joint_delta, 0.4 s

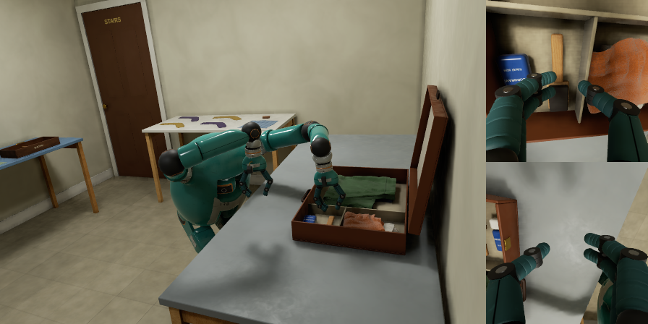R joints 139 62 -75 102 -66 100 32, 473 -104 970, -1 -1 -100, -75 -66 1, 46, tips 0 -32 146, 12 31 147, -12 31 146. L joints 135 44 -89 63 -79 90 75, 656 99 891, 11 7 -99, 88 47 13, 29, tips 0 24 146, 12 -22 147, -12 -23 147. Torso joints 312. Base. Camera 1458 -863 1506, -77 55 -31, 61 79 -10

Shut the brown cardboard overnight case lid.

R500500500500500500500499t500500500i500500500m500501500 L557517498500470532494499t500499500i500499500m500500500 B500500500
